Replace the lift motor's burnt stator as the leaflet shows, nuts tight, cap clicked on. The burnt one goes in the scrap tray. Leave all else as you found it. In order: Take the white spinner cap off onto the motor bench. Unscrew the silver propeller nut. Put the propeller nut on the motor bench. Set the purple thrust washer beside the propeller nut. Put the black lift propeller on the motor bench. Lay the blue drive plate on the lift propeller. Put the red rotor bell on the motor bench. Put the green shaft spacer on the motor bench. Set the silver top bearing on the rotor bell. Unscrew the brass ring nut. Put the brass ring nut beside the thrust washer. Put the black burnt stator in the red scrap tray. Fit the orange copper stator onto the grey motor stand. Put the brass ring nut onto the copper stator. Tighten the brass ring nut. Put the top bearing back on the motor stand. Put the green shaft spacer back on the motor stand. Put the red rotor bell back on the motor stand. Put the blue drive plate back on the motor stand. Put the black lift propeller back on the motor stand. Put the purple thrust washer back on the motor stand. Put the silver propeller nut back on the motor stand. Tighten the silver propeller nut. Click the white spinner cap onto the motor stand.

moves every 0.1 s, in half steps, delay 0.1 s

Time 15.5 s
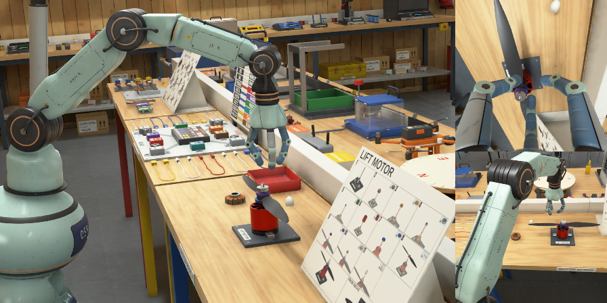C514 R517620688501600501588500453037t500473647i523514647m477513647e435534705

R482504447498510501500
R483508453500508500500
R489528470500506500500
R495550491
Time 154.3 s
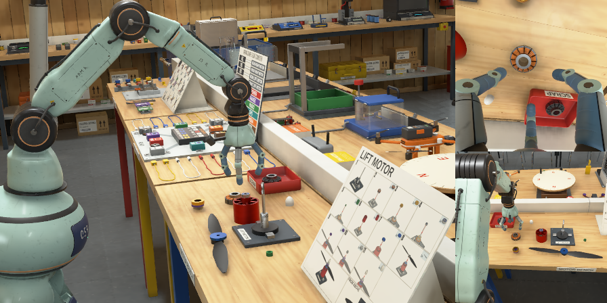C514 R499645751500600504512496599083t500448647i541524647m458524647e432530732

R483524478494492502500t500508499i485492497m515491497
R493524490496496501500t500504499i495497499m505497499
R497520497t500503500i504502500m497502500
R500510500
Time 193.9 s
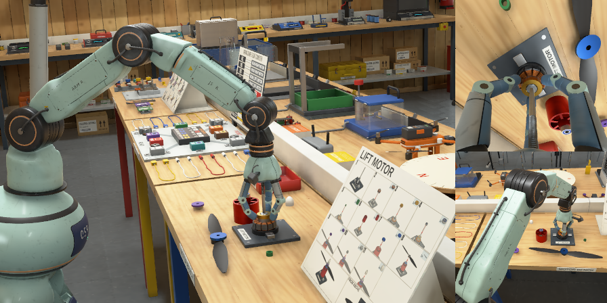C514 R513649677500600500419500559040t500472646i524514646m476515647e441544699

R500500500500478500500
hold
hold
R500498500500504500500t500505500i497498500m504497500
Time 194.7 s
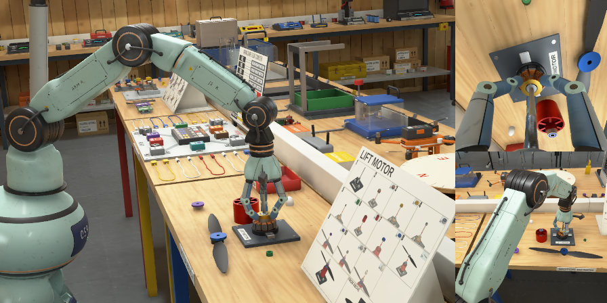C514 R513649677500600500416500554033t500476646i522512646m479513647e441544699

R500500500500512500500t500502500
R500502500500544500500t500506497i490495496m511494495
R500502500500578500500t500513493i480489490m521487490
R498500501498594501500t500519490i473485485m527483485
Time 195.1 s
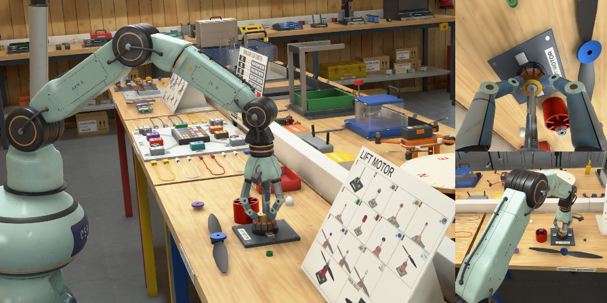C514 R513649677500600500431500573030t500479646i521512646m480513646e441544699

R499500498498596501500m525484485
R499500498500598500500i475487486
R499498498500598500500m523484486
R500498500498596501500
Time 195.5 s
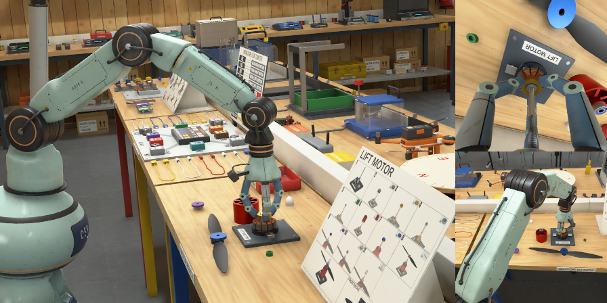C514 R513649677500600500507500600028t500479646i521511646m481512646e441543699

R500498500498598501500
R500498500500598500500
R500498500500596500500
R500498500500598500500
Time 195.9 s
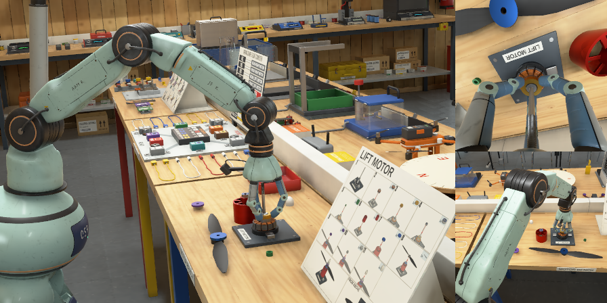C514 R513649677500600500572500569028t500479646i521511646m482512646e441543699

R500498500498600501500
R500498500498598501500
R501498502500596500500i474488485m522483486
R501498502500598500500
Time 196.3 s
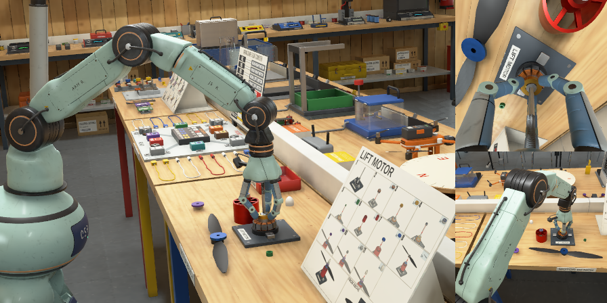C514 R513649677500600500600500501028t500479646i521510646m482512646e441543699

R501498502500596500500
R501498502500584500500m521482486
R501498502500572500500i474491486m519481487
R501500502500566500500i473492486m518479487
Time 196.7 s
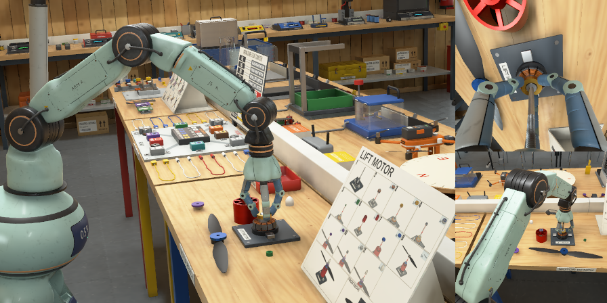C514 R512649677500600500582501442028t500478646i522508646m485515646e441543699

R501500504499564498500i472493486m516477487
R503500503497564499500i471494486m515475487
R503500503500566500500i471496486m515473487
R505500503500566500500t501520490i470497486m516476487
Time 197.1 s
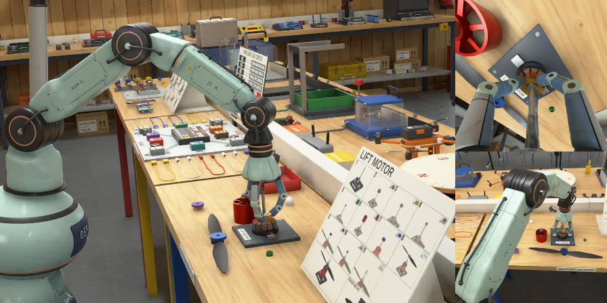C514 R513649678500600500545500411027t500480646i520505645m480512646e441543699

R502500499500564500500i473500487m521478485
R500500500500564500500
R500500500500560500500i473505488m519473484
R501500497500540500500i472507488m517469484
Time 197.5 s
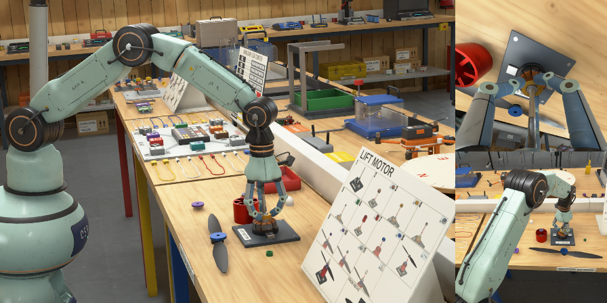C514 R513649678499600500502500400027t500481645i520501644m484519646e441544699

Rt501517491i471510488m515466483
hold
R499500498
Rt501513494i478507492m514474488
Rt500505498i494500498m506493497
R499498498t500499500i501501500m499500500
Rt500497500i502502500m497501500
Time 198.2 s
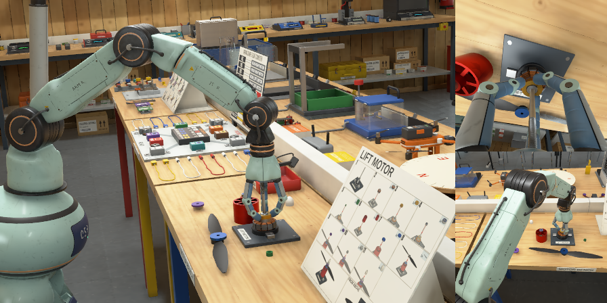C514 R513649678499600500496500400028t500480645i521500644m484519646e441544699

R501494497t500495500i503504500m494502500
R499476498t500493500i504510501m493499500
R500454500t500493501i505511502m494496500
R500432500t500496501i502510502m496495500
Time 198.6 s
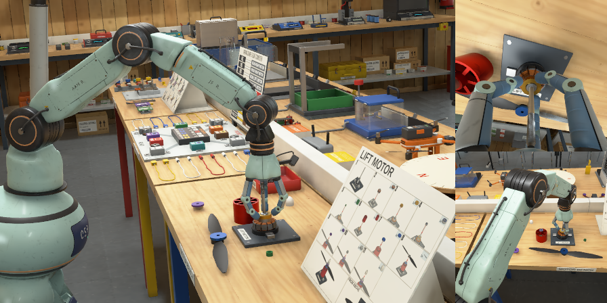C514 R513645677500600500495500400038t500473646i524506645m478520646e439541700

R500414500m498496500
R500406500i499503501
R498412507
R487440538500494500500
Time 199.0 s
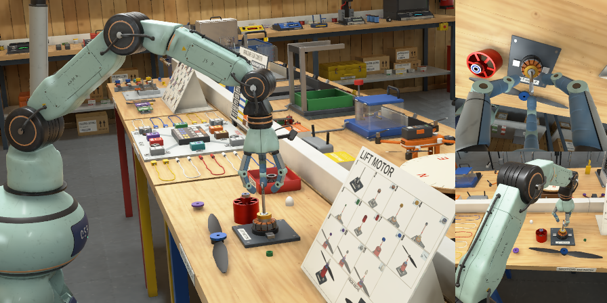C514 R513627678500600500495500400042t500471647i526514646m475515646e434534701

R474468571500488500500m500499500
R466494586500486500500
R466508586500486500500
R468530579501486502500i500501500
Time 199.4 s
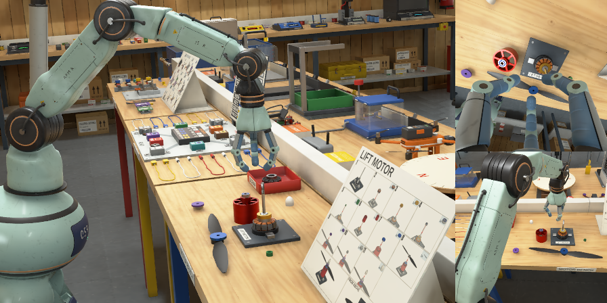C514 R508621690501600500502500400042t500471647i526514647m475515646e429527708

R475548567501486502500
R483560547501488502500
R489558526500490500500
R495548512502494499500
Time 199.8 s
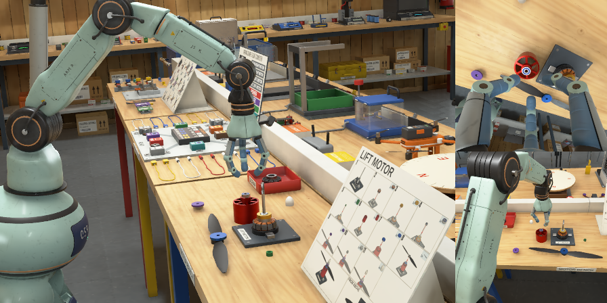C514 R502632706500600499513499401042t500471647i525515647m475515646e428526714

R499532503502496499500
R500516500
hold
hold
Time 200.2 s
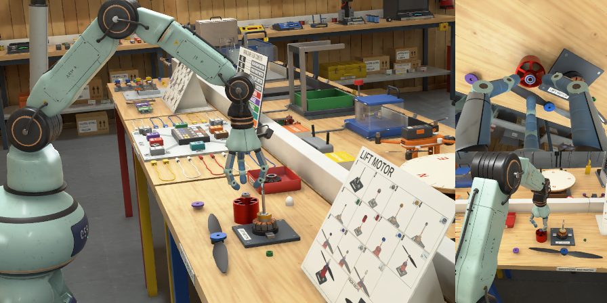C514 R502638706500600500515500401042t500471647i525515647m475515646e430527714

hold
R498516501t500503499i496498499m503498499
R498530501t500510497i488493495m512493496
R500532500t500504499i495497498m505497498
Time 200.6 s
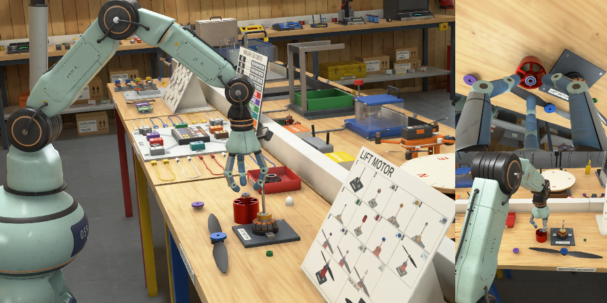C514 R502640707500600500515500401040t500472646i524514646m476514646e430528714

R500524500t500510497i487492495m513493495
R498514501t500497502i505503503m495503503
Ri505503503
Ri508505504
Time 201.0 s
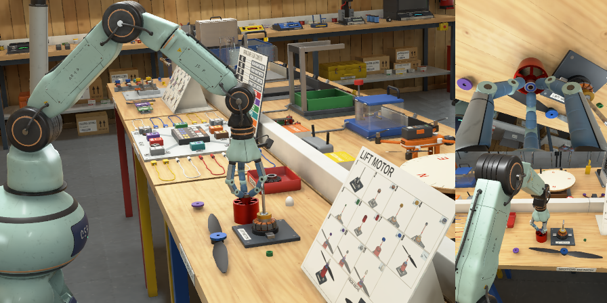C514 R502644707500600500515500401029t500477646i519511645m481511646e433530714

Ri504502501m496502501
Rt500505500i496498500m504497500
Rt500505500m505497500
Rt500505500
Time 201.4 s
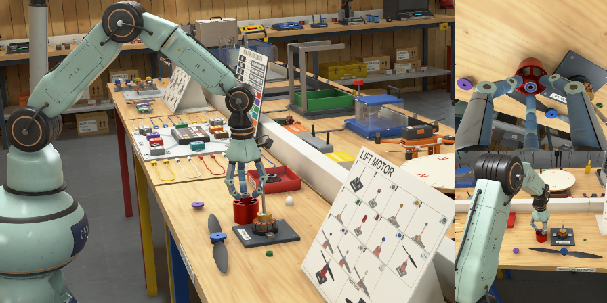C514 R502644707500600500515500401031t500477647i521512647m479512647e433530714

Rt500505500i496497500m505497500
Rt500505500i496498500m505497500
Rt500505500i496498500m505497500
Rt500505500i496498500m505497500
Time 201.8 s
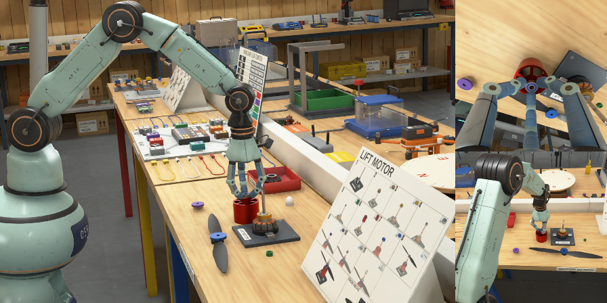C514 R502644707500600500515500401019t500483647i516509647m485509647e433530714

Rt500502499i498499499m503498498
Rt500504498i494496497m507496496
hold
Rt500504498
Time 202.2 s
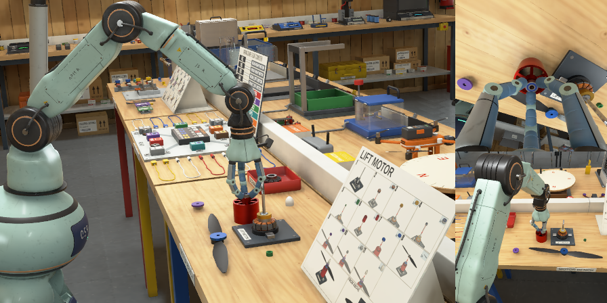C514 R502644707500600500515500401017t500484647i515509647m486508647e433530714

Rm506497497
hold
hold
R502478499
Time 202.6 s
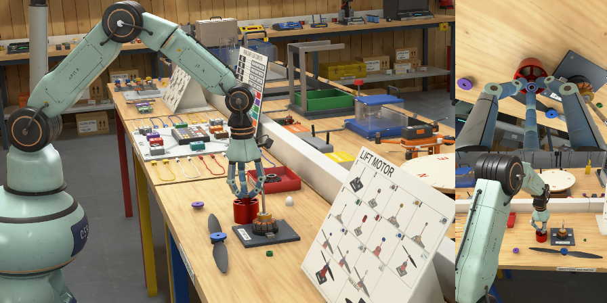C514 R502644707500600500515500401017t500484647i515508647m486508647e433530714

R501452497500498500500
R503428491500492500500
R508416479500488500500
R517424455500486500500
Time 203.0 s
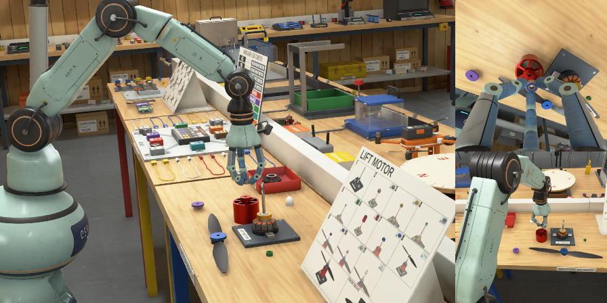C514 R503632705500600500519500402017t500484647i515508647m486508647e429526714

R524442434501486502500
R531464417501486502500
R532486413498486501500
R532500415498486501500
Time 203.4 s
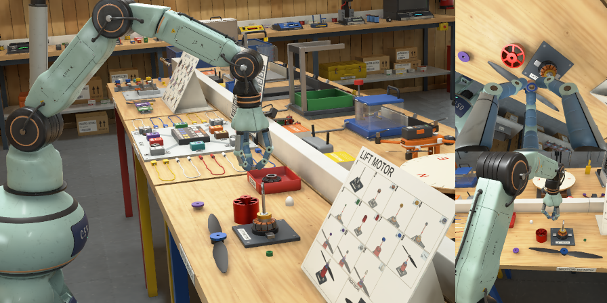C514 R509621687500600500531500405017t500484647i515508647m486508647e430528706

R528510427500488500500
R516520457
R505522488i494497497m505498498
R498514501
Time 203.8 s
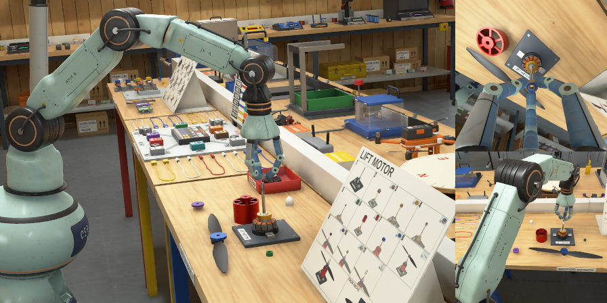C514 R512625677500600500536501407017t500484647i515508647m486508647e434534701

hold
R500500500
hold
Rt500503498i496498498m504498498
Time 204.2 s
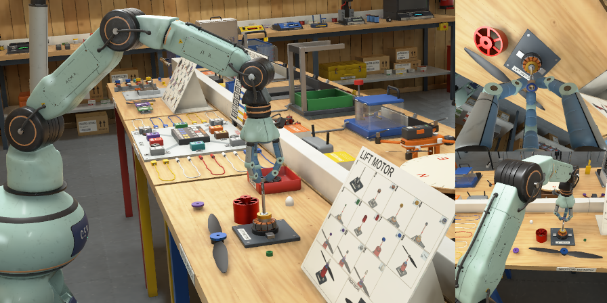C514 R512625677500600500536500407017t500484647i515508646m486508647e434534701

R500502500
R502504499
R502506499t500503499
R500506500
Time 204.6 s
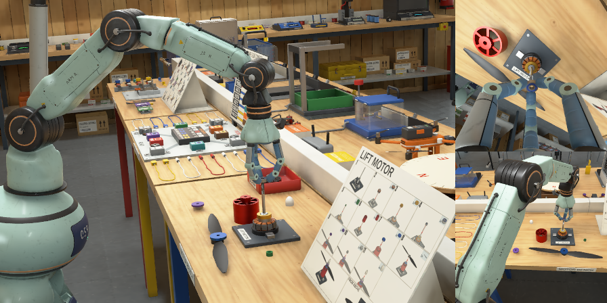C514 R513626677500600500536500407017t500484646i515509646m486508647e434534701

R500506500
R500506500
hold
hold
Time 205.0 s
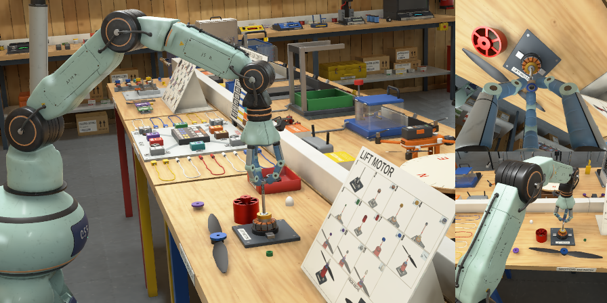C514 R512627677500600500536500407017t500484646i515509646m486508647e435535701

hold
R500518500
R500538500
R500548500
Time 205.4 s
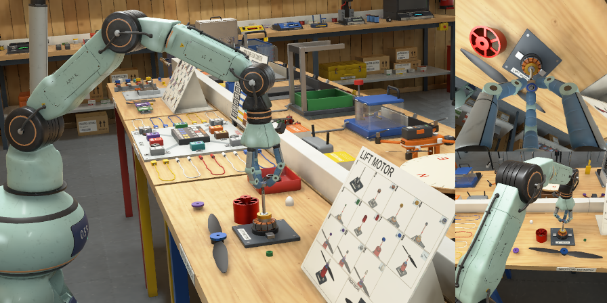C514 R512631677500600500536500407017t500484646i515509646m486508647e436536701

R500552500
R500552500
R500550500
R500538500
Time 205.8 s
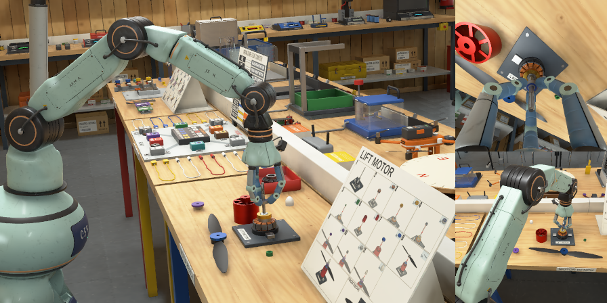C514 R512641677500600500536500407017t500484646i515509646m486508647e438539700

R500528500
R500514500
R500504500
hold
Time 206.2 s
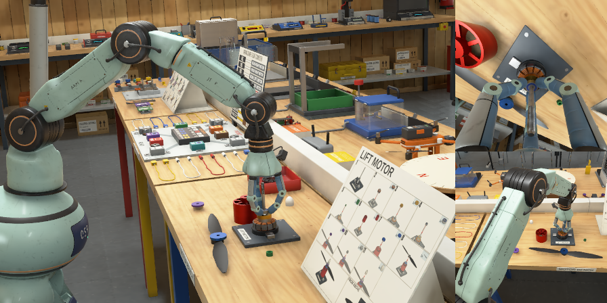C514 R512646677500600500536500407017t500484646i515509646m486508647e440542699

hold
R500498500t500502499m503499499
Rt500501500i499499500m501500500
Rt500499500i501501500m499501500
R500496500t500497500i503502500m497502500
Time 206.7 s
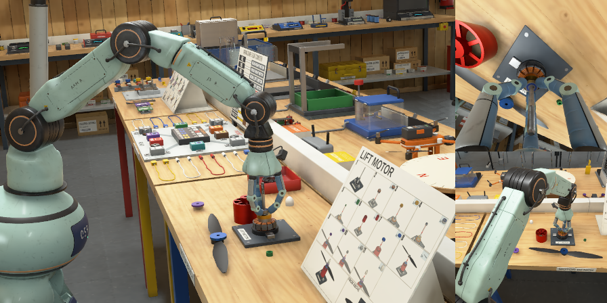C514 R512646677500600500536500407018t500483647i515509647m485508647e440542699

R500476500t500495500i505503500m496502500
R500452500t500494500i506503500m494503500
R500428500i503502500m496503500
R500412500
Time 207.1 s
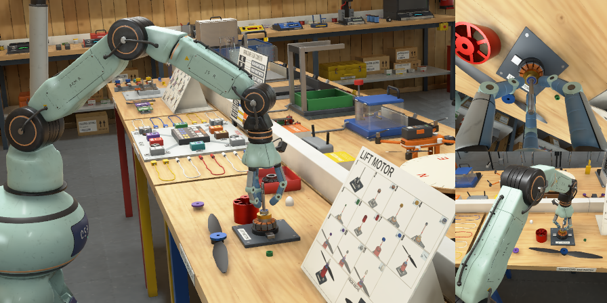C514 R512636677500600500536500407030t500477647i521512647m480511647e437538700

R500412500
R500426494
R504458472500496500500
R504486446500492500500
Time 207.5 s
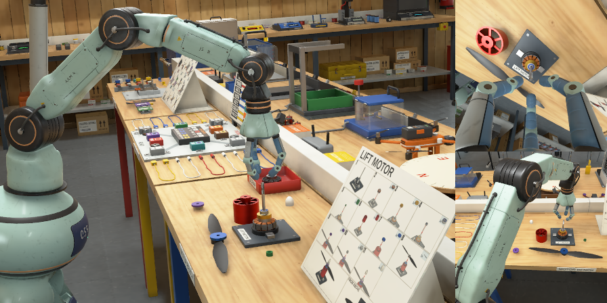C514 R513621675501600500537500407032t500476647i521512647m479512647e433533700

R503500434501492502500
R504502432501492502500
R504516425500492500500
R505532421499490498500
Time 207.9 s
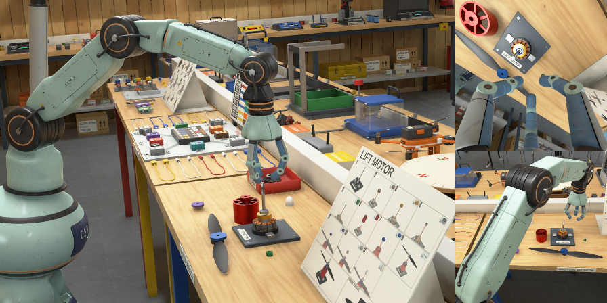C514 R513622659500600500543501410032t500476647i521512647m479512647e436540692

R505554427499490498500
R503572441498490501500
R502584458498490501500
R500586473499490498500
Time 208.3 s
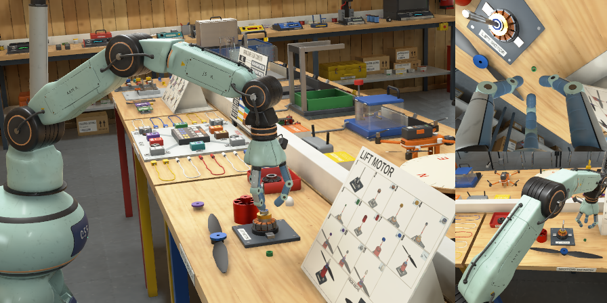C514 R514636646499600500550500413032t500476647i521512647m479512647e440551684

R499582484499490498500
R500570492500492500500
R501552497500494500500
R500534500
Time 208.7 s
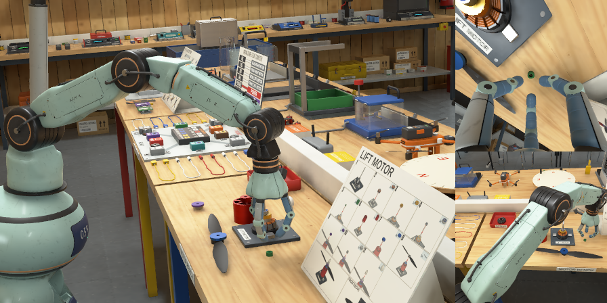C514 R514651644499600501555501416032t500476647i521512647m479512647e442557682

R501516502
R500504500
hold
hold
R500514500
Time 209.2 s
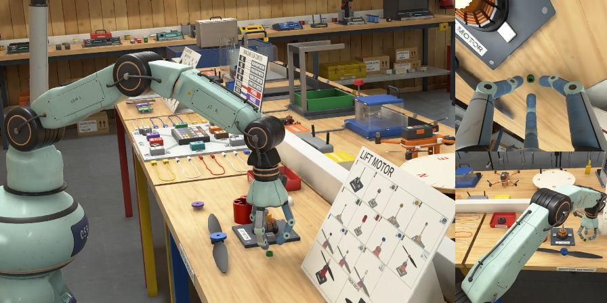C514 R514654644500600500555500417032t500476647i521512647m479512647e443559681

R500530500
R500532500
R500524500
R501512502
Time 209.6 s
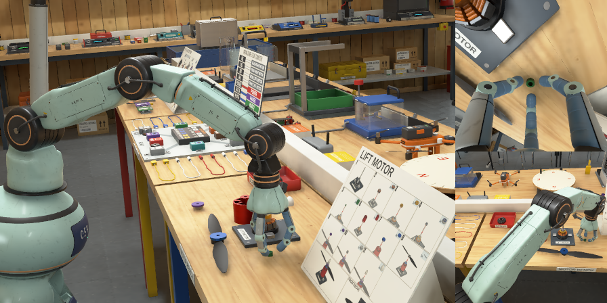C514 R514659644500600500555500417032t500476647i521512647m479512647e444562681

hold
R500502500
hold
Rt500505500i496498500m505497500
Rm504497500
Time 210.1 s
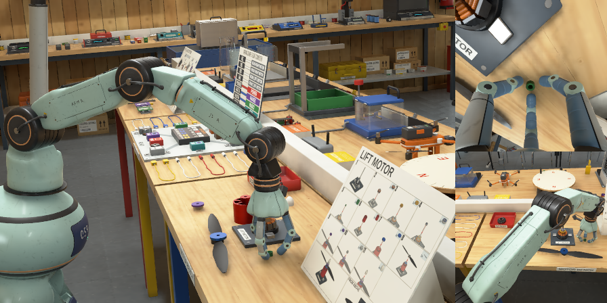C514 R514660644500600500555500417031t500476647i521512646m480512647e444562681

Rt500505500i496498500m505497500
Rt500505500i496497500m505497500
Rt500505500i496497500m505497500
Rt500505500i496497500m505497500
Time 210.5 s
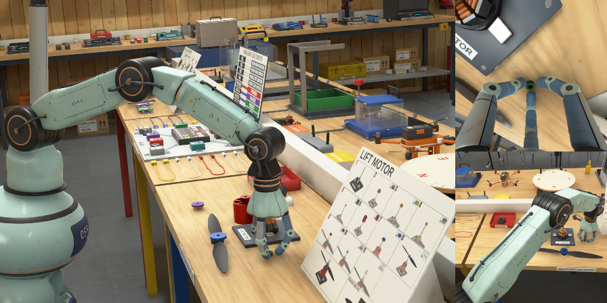C514 R514660644500600500555500417018t500484647i515509647m485509647e444562681

Rt500505500i496498500m505497500
Rt500505500i496498500m505497500
Rt500501499i498499499m502499499
Rt500504497i494497496m506496496
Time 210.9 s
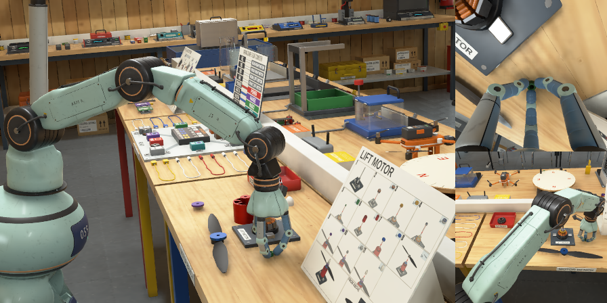C514 R514660644500600500555500417012t500487647i513508647m488507648e444562681

Rt500505496i492495495m508495495
Ri493496496
R500500500t500505498
Ri494497497
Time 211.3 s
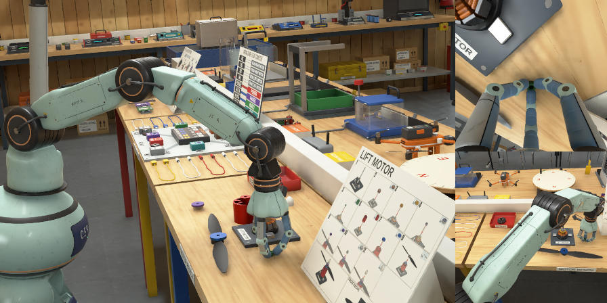C514 R514660644500600500555500417011t500487646i512507646m488507646e444562681

hold
R500496500
R500476500
R500450500
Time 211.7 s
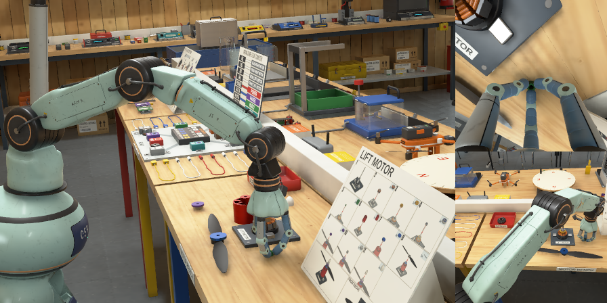C514 R514658644500600500555500417011t500487646i512507646m488507646e444561681

R501420504498496501500
R500404508500490500500
R500396519500488500500
R497402530500490500500
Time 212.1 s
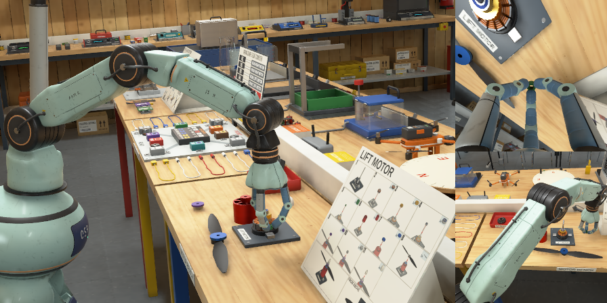C514 R514639646500600500560499420011t500487646i512507646m488507646e440551684

R496408549501490502500
R497424566501488502500
R498446582500488500500
R494470596501490502500
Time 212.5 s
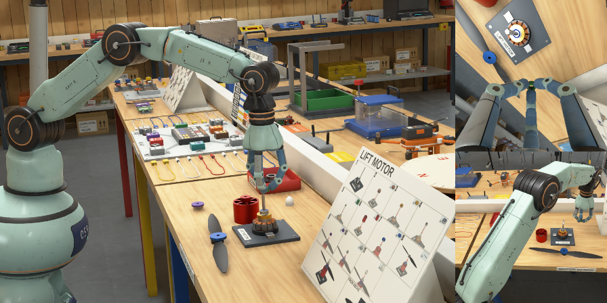C514 R513622660501600499567499426011t500487646i512507646m488507646e435539693

R495492598501490502500
R496506589500490500500
R498518553
R499522517503498501500
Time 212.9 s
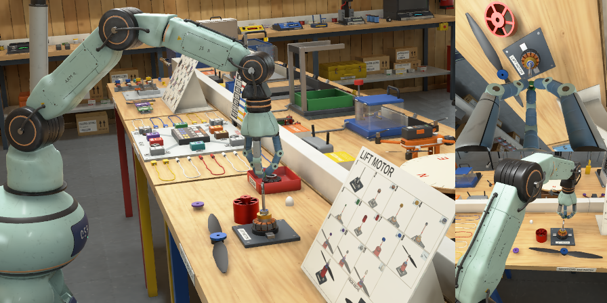C514 R512623677500600499571499430011t500487646i512507646m488507646e433533701

R500516500
hold
hold
R500500500i495496498m506496497
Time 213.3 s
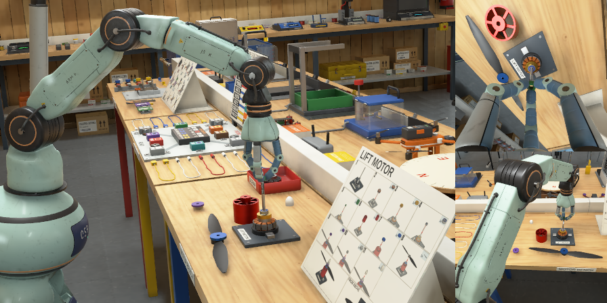C514 R512625677500600500571500430011t500487646i512507646m488507646e434534701

hold
R501502497
R501504497
R500506500
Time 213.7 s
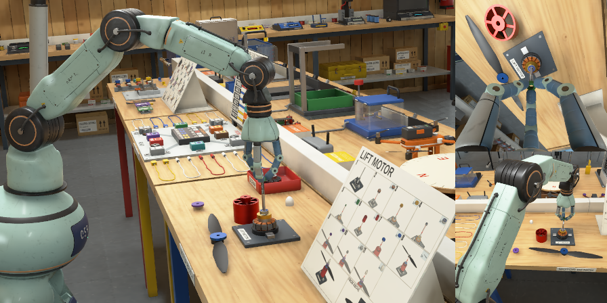C514 R513625677500600500571500430011t500487646i513506646m488507646e434534701

R500506500
R500506500
R500506500
hold
